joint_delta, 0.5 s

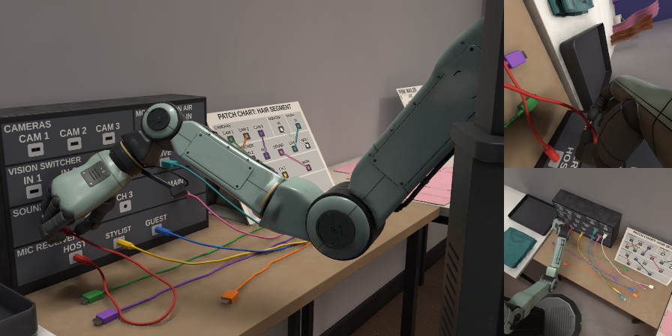R joints -71 29 87 31 -74 -89, 215 698 885, 31 55 -78, -87 50 0, 8, tips 22 37 129, 24 75 131, 8 52 89, -13 48 79. Torso joints 580. Base. Camera -597 243 1205, 96 15 -22, 16 -99 0

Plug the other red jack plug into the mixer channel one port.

R498490514498497504492t500505500i501491500m500500500r500500500 B500500500
